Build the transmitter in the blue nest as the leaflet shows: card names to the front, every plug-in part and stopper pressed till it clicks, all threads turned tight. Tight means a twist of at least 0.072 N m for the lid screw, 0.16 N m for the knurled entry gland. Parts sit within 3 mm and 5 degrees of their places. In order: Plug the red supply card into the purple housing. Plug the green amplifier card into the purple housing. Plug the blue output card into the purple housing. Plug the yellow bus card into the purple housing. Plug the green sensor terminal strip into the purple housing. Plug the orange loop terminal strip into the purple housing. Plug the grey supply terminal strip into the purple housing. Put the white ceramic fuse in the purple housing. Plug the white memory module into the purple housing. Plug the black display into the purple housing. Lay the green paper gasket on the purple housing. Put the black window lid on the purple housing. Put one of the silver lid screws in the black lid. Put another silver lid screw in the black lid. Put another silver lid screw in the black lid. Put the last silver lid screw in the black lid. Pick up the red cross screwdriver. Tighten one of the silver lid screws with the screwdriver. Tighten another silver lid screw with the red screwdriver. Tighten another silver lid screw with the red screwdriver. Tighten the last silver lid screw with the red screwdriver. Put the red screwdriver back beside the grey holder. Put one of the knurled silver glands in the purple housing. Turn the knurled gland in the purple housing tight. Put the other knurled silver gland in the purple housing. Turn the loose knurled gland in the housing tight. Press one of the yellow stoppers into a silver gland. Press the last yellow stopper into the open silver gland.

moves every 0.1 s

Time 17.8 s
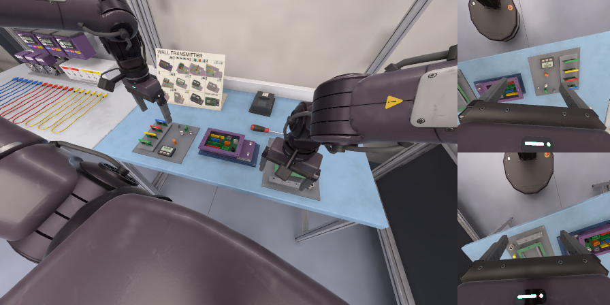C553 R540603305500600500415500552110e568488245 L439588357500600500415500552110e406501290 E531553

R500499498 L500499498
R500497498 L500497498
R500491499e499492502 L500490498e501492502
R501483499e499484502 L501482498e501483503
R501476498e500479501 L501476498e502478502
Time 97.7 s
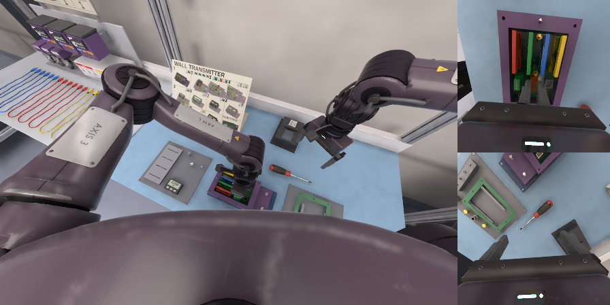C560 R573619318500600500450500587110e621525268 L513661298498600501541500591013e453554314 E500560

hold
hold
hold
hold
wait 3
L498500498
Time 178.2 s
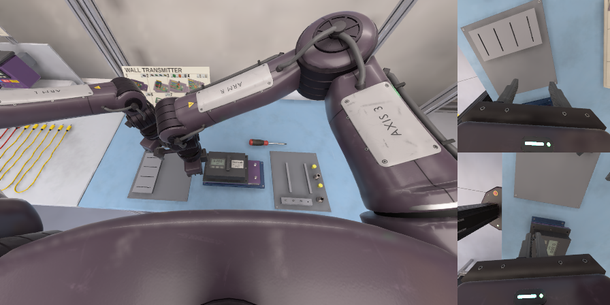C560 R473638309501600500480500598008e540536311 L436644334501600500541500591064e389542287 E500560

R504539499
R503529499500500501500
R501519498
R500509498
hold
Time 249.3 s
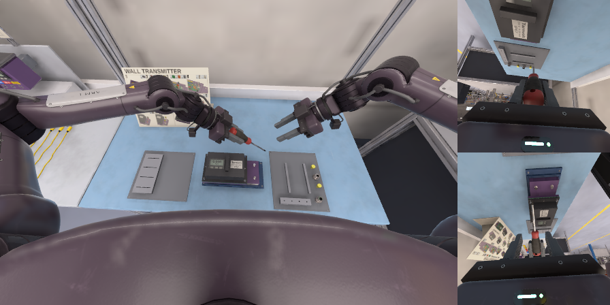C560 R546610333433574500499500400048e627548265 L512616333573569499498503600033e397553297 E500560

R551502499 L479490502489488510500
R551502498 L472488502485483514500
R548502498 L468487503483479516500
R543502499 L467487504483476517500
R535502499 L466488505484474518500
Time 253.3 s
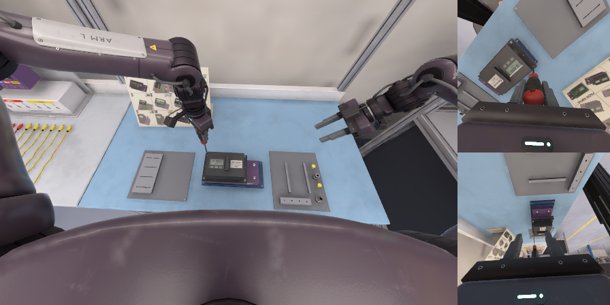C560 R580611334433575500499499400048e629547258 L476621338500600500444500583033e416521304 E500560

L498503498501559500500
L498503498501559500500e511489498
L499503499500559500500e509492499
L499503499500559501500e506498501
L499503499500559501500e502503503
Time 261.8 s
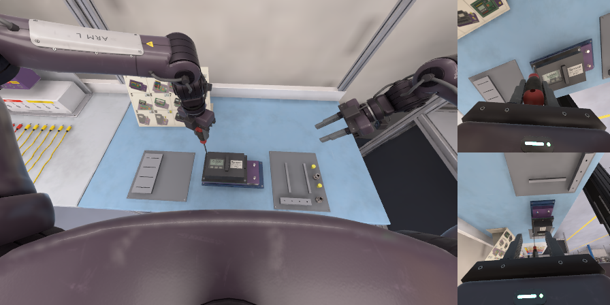C560 R580611333433575500499499400048e630547257 L476620338500600500592500462033e414524303 E500560

L499500498500441500500e502504502
L499499499500441500500e503499501
L499498499500442500500e502500501
L498499499500441500500e502500501
L498500499500441500500
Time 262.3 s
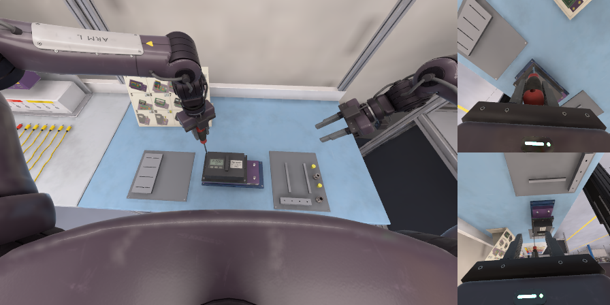C560 R580611333433574500499499400048e629547258 L476619338500600500582500557033e414525304 E500560

L498500498500441500500e501500501
L499500498500441499500e502499501
L500498498500442499500e502500501
L499499498500441500500e502501501
L499499499500441500500e502501501
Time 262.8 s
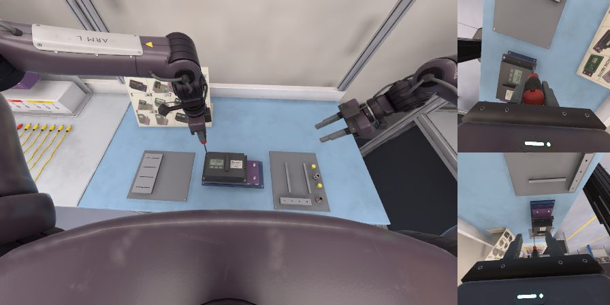C560 R580611333433575500499499400048e630547258 L476620338500600501473499596033e413526304 E500560

L499499498500441500500e503499501
L499499498500441499500
L499500498500441499500e500508503
L499501499500446499500
L499503499500469500500e500513504
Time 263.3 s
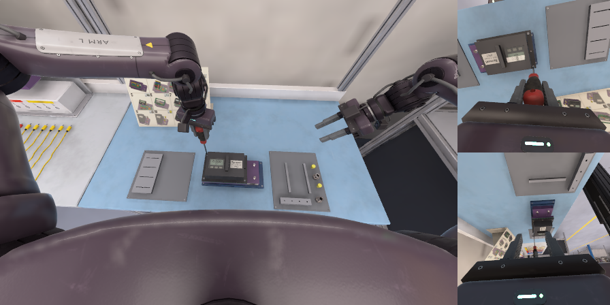C560 R580611333433574500499499400048e629547258 L476620338500600501402500521033e413528304 E500560

L499506499500497500500
L499504499500527500500
L498501499500549500500
L498501499500558500500e505489499
L498501499500559500500
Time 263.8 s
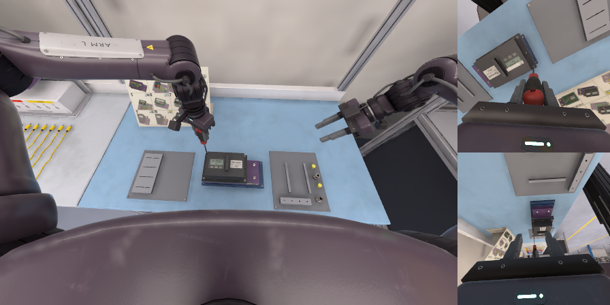C560 R580611333433574500499499400048e629547258 L475621338501600500427500568033e413528304 E500560

L499501499501559501500
L499501498501559501500e509487499
L499501499500559501500
L499500499500559500500
L498501499500559500500e509488499
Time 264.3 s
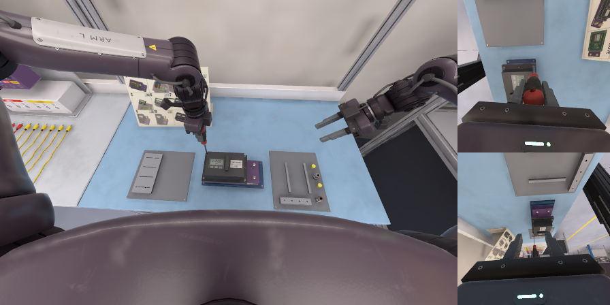C560 R580611333433574500499499400048e629547258 L475621338500600500529500596033e416521303 E500560

L499501499500559500500
L499501498501559501500
L499500498501560501500
L499500499500559500500e507495500
L498501499500559500500e503501501
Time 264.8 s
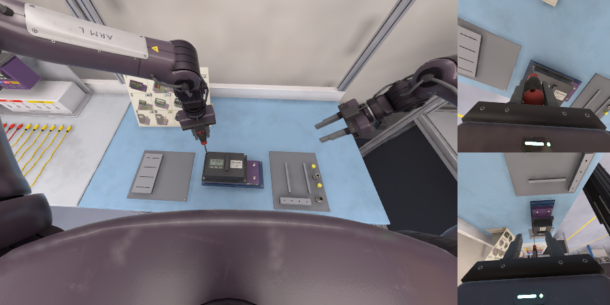C560 R580611333433574500499499400048e629547258 L476622338500600500599500515033e419516302 E500560

L499500499500559500500e503501501
L499500499500559500500e502502502
L499500498501559500500
L499501498501559500500e501502502
L499501499500559500500
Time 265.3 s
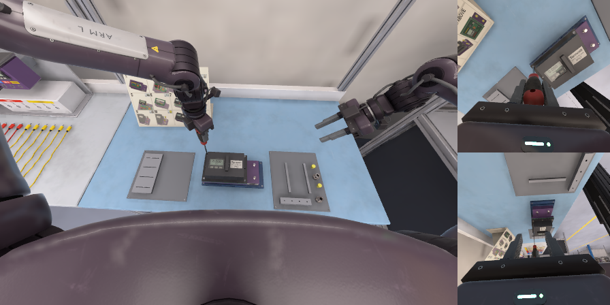C560 R580611333433574500499499400048e629547258 L476622338500600501556500417033e419515302 E500560

L499501499500559500500e504500501
L499501498500559500500e500504502
L499500498500554500500
L498500499500534500500
hold
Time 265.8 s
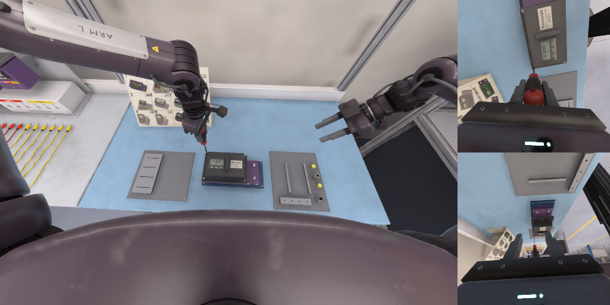C560 R580611333433574500499499400048e629547258 L476622338500600500465500406033e420514301 E500560

hold
hold
L499497499500497500500
L499493499500490500500
L499493499500470500500
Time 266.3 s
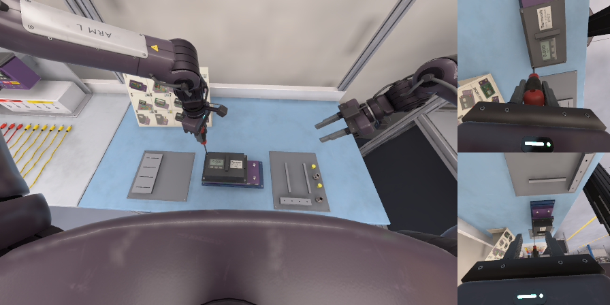C560 R580611333433574500499499400048e629547258 L476620338500600500470500405033e420514301 E500560

L500497498500451500500
L499500499500443500500
L498500500500442500500
L498499499500441499500
L499499499501441500500e496511503
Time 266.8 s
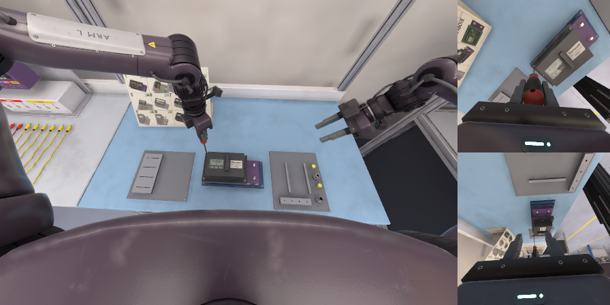C560 R580611333433574500499499400048e629547258 L476620338500600500557500418033e415522303 E500560

L499499499500441500500
L499499499500441500500
L499499499500441500500e498510503
L499500499500441500500e502500501
L499500499500441500500
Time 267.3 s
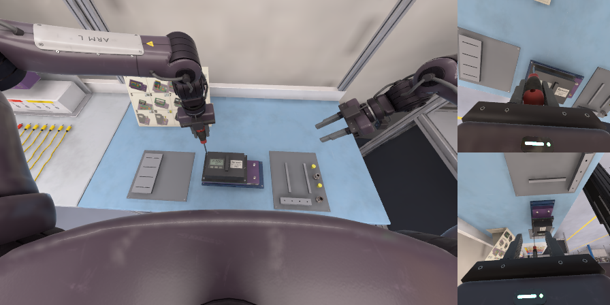C560 R580611333433575500499499400048e629547257 L476620338500600500599500516033e414525304 E500560

L499499498500441500500e501500501
L498499498500441500500e500498500
L498499498500441500500e501501501
L499500498500442500500e502500501
L499499499500442499500
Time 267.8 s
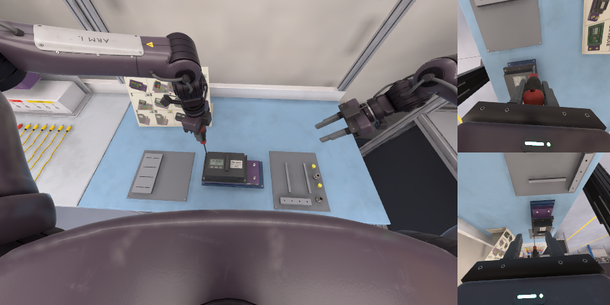C560 R580611333433575500499499400048e630547258 L475620338500600500517500598033e414526304 E500560

L499499499500441499500e502500501
L499499498500441500500e503499501
L499498498500441500500e504497501
L499500498500441500500e502500501
L500499499500441499500
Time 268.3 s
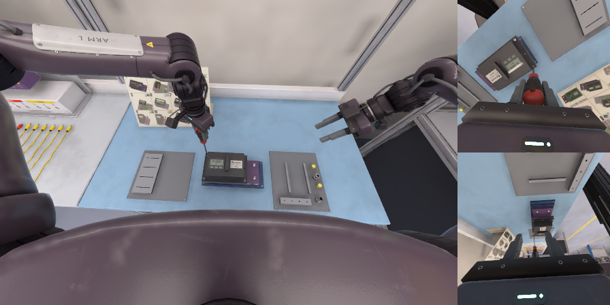C560 R580611333433574500499499400048e629547258 L475620338500600500419500558033e414526304 E500560

L499500498500446499500e499510503
L498503499500469500500
L499506499500498500500
L499505498500527500500
L498502498500548500500e505492499
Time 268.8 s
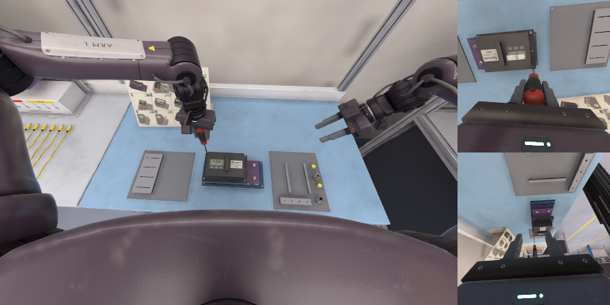C560 R580611333433575500499499400048e629547258 L476622338500600500405500531033e413528304 E500560

L498501499500557500500
L499501499500559500500
L499501499500559501500
L499501499500559501500
L499501498500560500500
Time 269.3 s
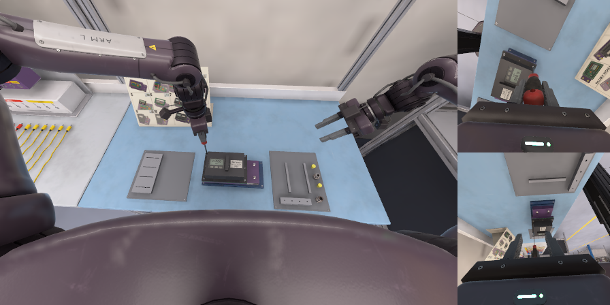C560 R580611333433574500499499400048e629547258 L476621338500600500485500599033e416523304 E500560

L498501498500559500500e508489499
L499501498500559500500
L499501498500559500500e511487498
L499500498500559501500
L499500498500559501500e506497501
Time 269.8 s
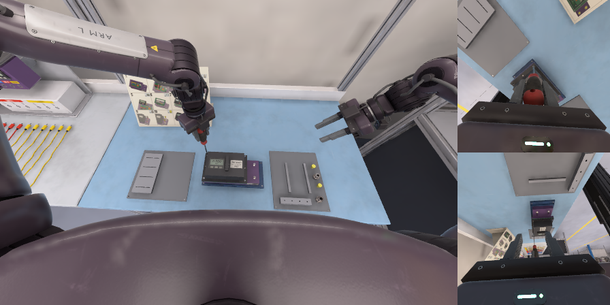C560 R580611333433575500499499400048e629547258 L476621338500600500582500557033e419516302 E500560

L499501499500559500500e502502502
L498501499500559500500e502501502
L498501498500559500500e503501502
L499501499500559500500e503501502
L499501499500559500500e502503502
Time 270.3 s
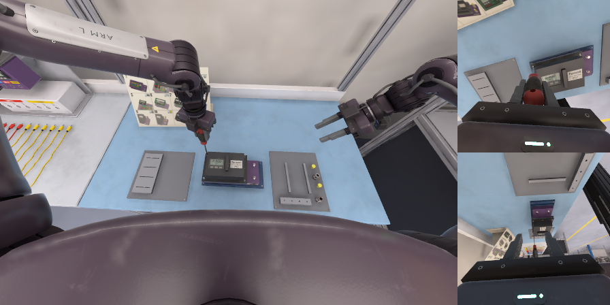C560 R580611333433575500499499400048e629547258 L476622338500600500587500450033e419516302 E500560

L499501498500559500500
L499501498500558500500e504497500
L499501498500559500500e501503502
L499501498500559500500
L498500499500555500500e501504502
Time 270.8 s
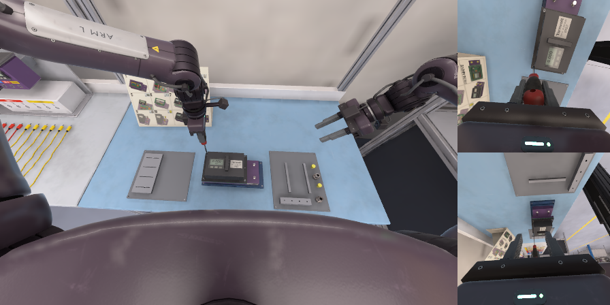C560 R580611333433574500499499400048e629547258 L476622338500600500493500400033e420515302 E500560

L499500498500534500500
L499500499500512500500
hold
hold
L499497498500496500500
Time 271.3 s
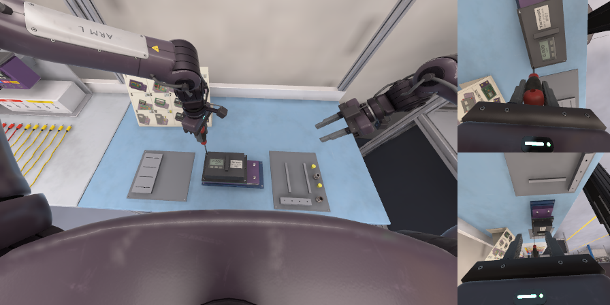C560 R580610333433575500499499400048e629547258 L476621338500600500463500407033e420515302 E500560

L499493498500489500500
L499494499500471500500
L499497499500452500500
L498499499500443500500
L499499500501441500500
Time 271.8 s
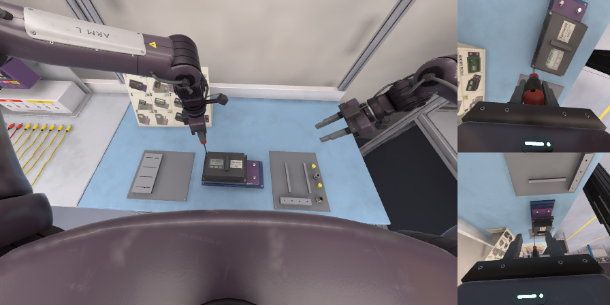C560 R580610333433574500499499400048e629547258 L476620338500600500527500404033e417519303 E500560

L499499500501441500500
L499499499500441499500
L499500499500441499500e497510503
L498500498500441500500
L498499499500441500500e502502502
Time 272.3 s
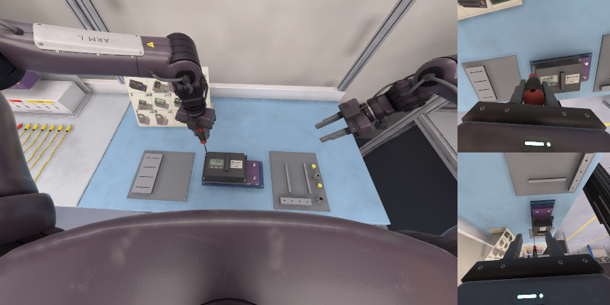C560 R580611333433574500499499400048e630547257 L476620338500600500596500472033e414526304 E500560

L498499499500441500500
L499499499500442500500e503499501
L499500498500441500500e503499501
L499499498500441500500e502499501
L499499498500441499500e502501501
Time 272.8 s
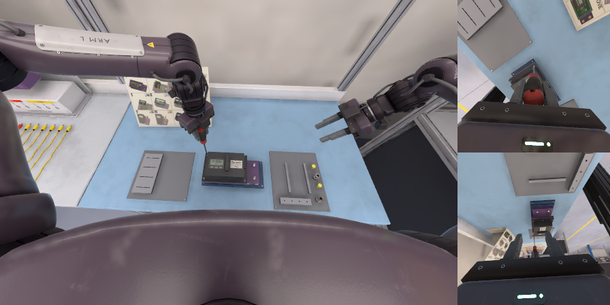C560 R580611333433574500499499400048e629547257 L475620338500600500567500574033e414526304 E500560

L499499499500441499500e501502501
L498499498500441500500e502500501
L498499498500441500500e502501501
L500499498500441500500e503499501
L500500498500441499500e502501501
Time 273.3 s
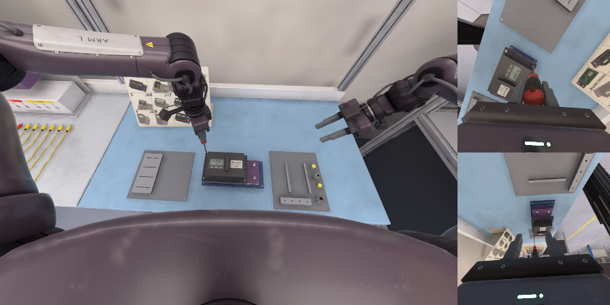C560 R580611333433575500499499400048e630547258 L475620338500600500452500588033e414526304 E500560

L499499499500441499500e501501501
L498499498500441500500e502500501
L499500498500446500500
L499504498500470500500
L499506499500498499500
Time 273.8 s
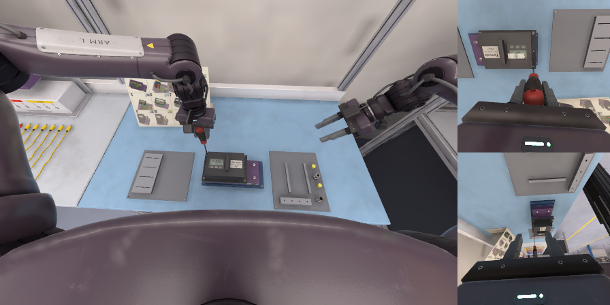C560 R580611333433575500499499400048e629547258 L476620337500600500401500515033e413528304 E500560

L499504499500527500500e505495501
L498501499500548500500e508490500
L499501499500557500500
L499501499500559500500
L499501499500559501500
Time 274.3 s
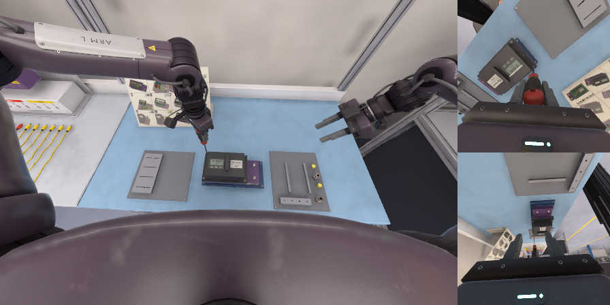C560 R580611333433574500499499400048e629547258 L476622338500600500443500582033e415524304 E500560

L499501499500559500500
L498501498500559500500e508488498
L499501498501559500500
L499501498501559501500
L499501499500559501500
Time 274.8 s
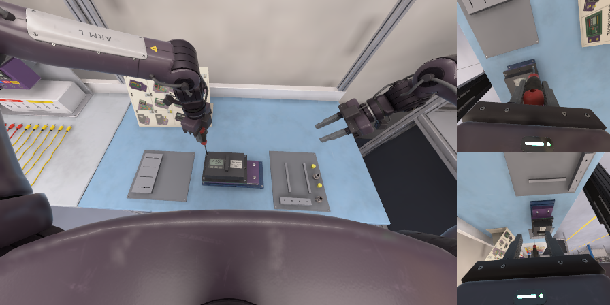C560 R580611333433575500499499400048e629547258 L476622338500600501550499587033e418517302 E500560

L499501499500559501500e507496501
L499500499500559500500e503501502
L498501499500559500500
L498501499500558500500e503501501
L499500498500559500500e503502502
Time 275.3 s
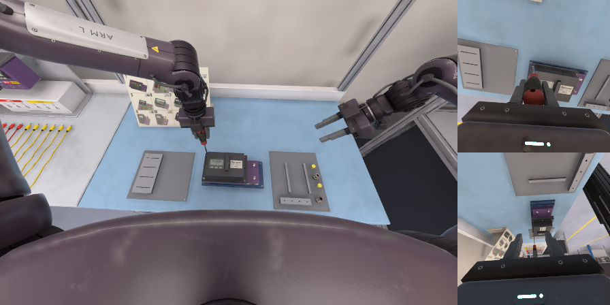C560 R580611333433575500499499400048e629547258 L476622338501600500600499493033e419516302 E500560

L499500498500559501500e502504503
L499501498500559501500
L498501499500559500500e502502502
L498500498500559500500
L498500498500559500500e503501501
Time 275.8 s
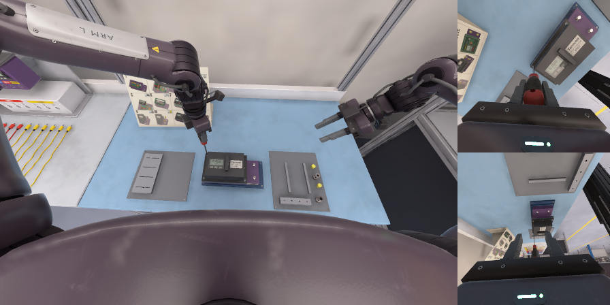C560 R580611333433574500499499400048e629547258 L476622338500600500537500407033e420515302 E500560

L499500498500559500500e501504502
L499500499500554501500e502503503
L499500499500534500500
L498500499500512500500
hold
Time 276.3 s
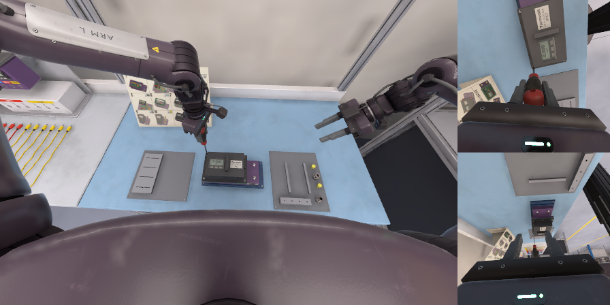C560 R580611333433574500499499400048e629547258 L476622338500600500463500407033e419516302 E500560

hold
L499497499500496500500
L499493499500489500500
L499494499500471500500
L499497499500452500500
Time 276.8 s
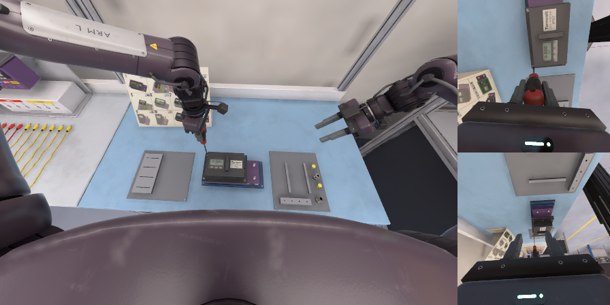C560 R580611333433574500499499400048e629547258 L476620338500600500485500401033e418516302 E500560

L499499499500443500500
L499499499500441500500
L499499499501441500500
L499499499501441500500e497511503
L498499498500441500500
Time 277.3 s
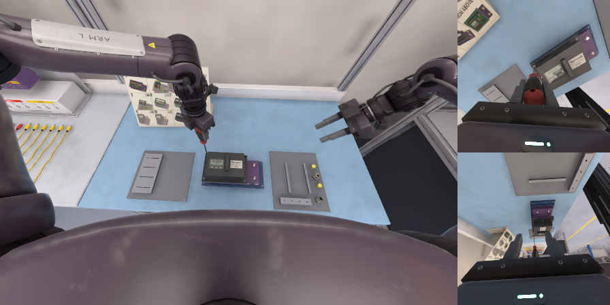C560 R580611333433575500499499400048e630547257 L476620338500600501574501433033e415524303 E500560

L498499498500442499500
L499500499500441499500e501504502
L499500499500441500500e504499502
L499499499500441500500e503499501
L499499498500441500500e502500501
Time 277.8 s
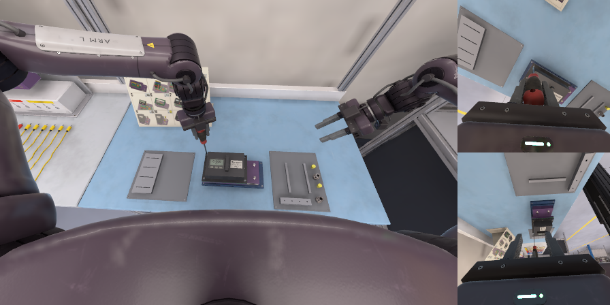C560 R580611333433575500499499400048e630547257 L476620338500600500593500538033e414526304 E500560

L499499498500441500500e500502501
L499499498500441499500e502500501
L498500499500441499500e501501501
L498499499500441500500e503498501
L499499498500441500500e502500501
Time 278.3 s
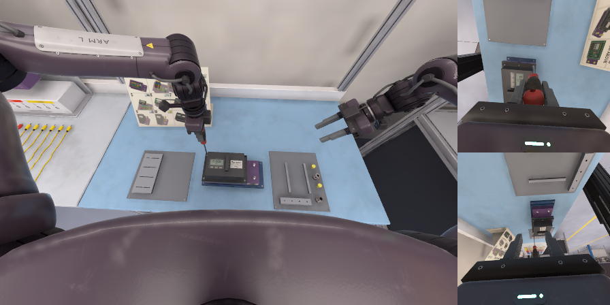C560 R580611333433575500499499400048e630547258 L475620338500600500495500600033e414526304 E500560

L500499498500442500500e502500501
L499500498500441499500e502501501
L499499499500441499500
L499499498500441499500e501505502
L499500498500446500500e503499501
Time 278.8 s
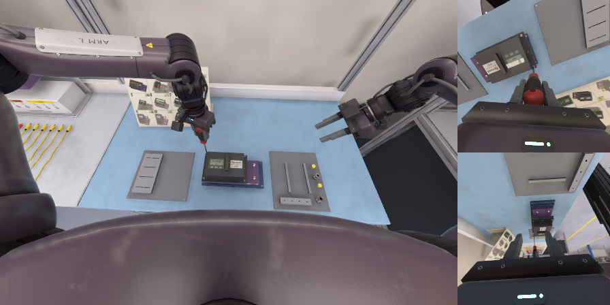C560 R580611333433575500499499400048e629547258 L476620337500600501408500539033e413527304 E500560

L499503499500469500500
L499506499500498499500
L499504499500527500500e504496501
L498501499500548500500e508490500
L498500499500558500500
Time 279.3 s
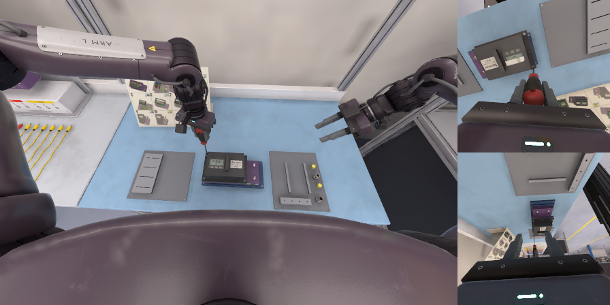C560 R580611333433574500499499400048e630547258 L476622338500600500413500550033e414525304 E500560

L499500498500559501500
L499500499501559501500
L498500499500559500500
L498500499500559500500
L499500499500559501500e511487499
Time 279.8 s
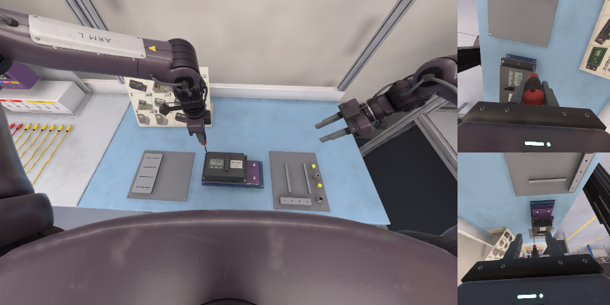C560 R580611333433574500499499400048e629547258 L475622338501600500507500600033e416520303 E500560

L499500499500559501500
L499500499500559501500e507495500
L499500498501559500500
L499500499500559500500e503500501
L499500499500559500500
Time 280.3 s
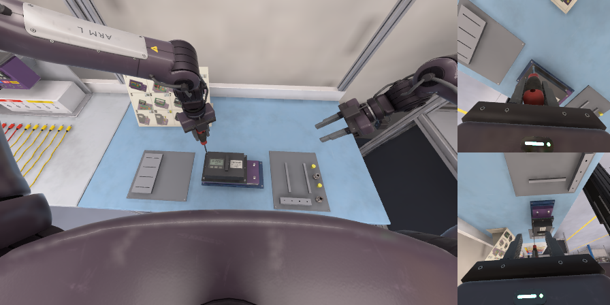C560 R580611333433574500499499400048e629547258 L476622338500600500593500537033e419516302 E500560

L499500499500559500500e502501502
L499500498501558500500
L499500498501558501500e502502502
L499500499500559501500e501505503
L499500499500559500500e502503502
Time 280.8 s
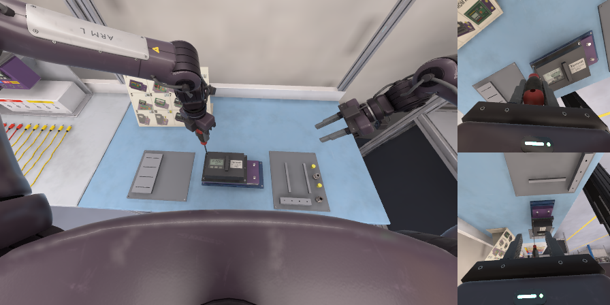C560 R580611333433574500499499400048e629547258 L476622338500600501573500432033e419516302 E500560

L498500499500559500500
L499500498500559500500e503501502
L499500498500559500500e502504503
L499500499500555500500e500505503
L498500499500534500500
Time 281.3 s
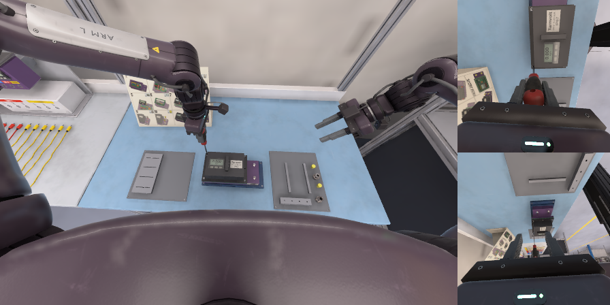C560 R580611333433574500499499400048e629547258 L476622338500600500473500404033e419516302 E500560

L499500499500512500500
hold
hold
L498496498500496500500
L498493498500490500500
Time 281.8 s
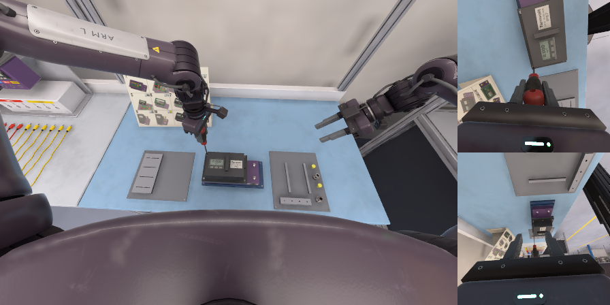C560 R580611333433574500499499400048e629547258 L476622338500600500464500407033e419516302 E500560

L499494499500471500500
L500497499500451500500
L499499499500442500500
L499500500501441500500
L499500500501441499500
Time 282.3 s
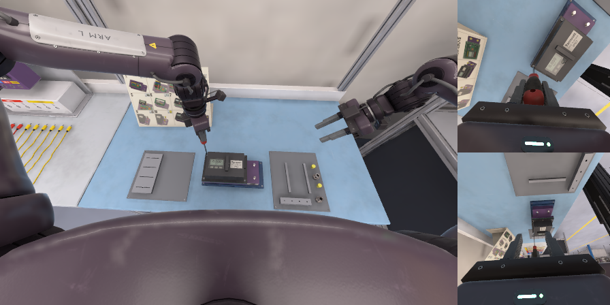C560 R580611333433575500499499400048e629547258 L476620338500600500548500412033e416522303 E500560

L499499499500442499500
L498499498500442500500e498511503
L498499498500441500500e501506502
L499499499500441500500e502500501
L499499499500441500500
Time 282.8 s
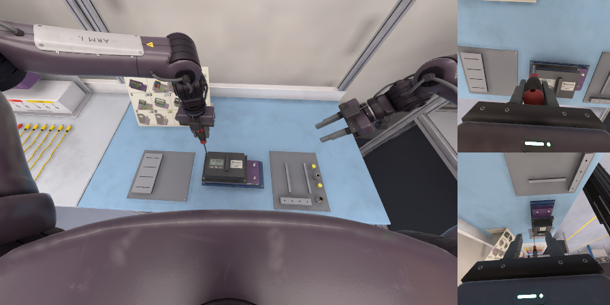C560 R580611333433575500499499400048e630547257 L476620338500600500600500494033e414526304 E500560

L499500499500441500500e502499501
L499500498500441499500
L499498498500441499500e502498500
L498499498500441500500e503498501
L498499499500441500500e503499501
